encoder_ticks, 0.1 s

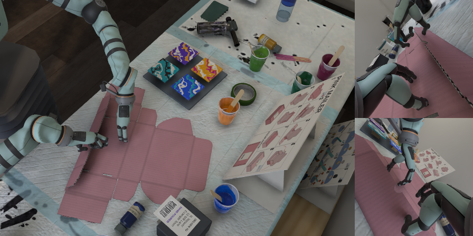R joints 23 37 -41 118 27 -71 62, 455 -111 49, 22 8 -97, 91 34 24, 31, tips 12 9 91, 13 69 91, 5 36 62. L joints 57 27 -60 75 86 -56 -10, 509 -3 15, 1 -1 -100, -30 95 -1, 50, tips 13 -8 105, 18 -71 105, 3 -71 105. Torso joints 246. Base. Camera 818 -623 1089, -11 56 -82, 96 26 5
2311,2472,1576,3392,2350,1237,2751,31,12,9,91,13,69,91,5,36,62,2699,2357,1364,2905,3031,1410,1936,50,13,-8,105,18,-71,105,3,-71,105,246,0,0,2048

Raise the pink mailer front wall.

2270,2479,1580,3464,2342,1192,2769,31,12,9,90,12,69,91,6,36,62,2691,2354,1363,2896,3030,1418,1921,55,13,-4,105,18,-71,105,4,-73,106,246,0,0,2048
